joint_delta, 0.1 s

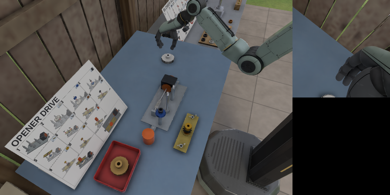R joints 19 18 102 11 -85 -16, 653 -130 128, 0 0 -100, 100 1 0, 44, tips 19 25 149, 30 88 150, 8 88 150, -13 49 80. Torso joints 732. Camera 366 686 778, 29 -54 -79, -91 -42 -4

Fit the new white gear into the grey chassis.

R526493445512557471500t500500500i500500500r500500500
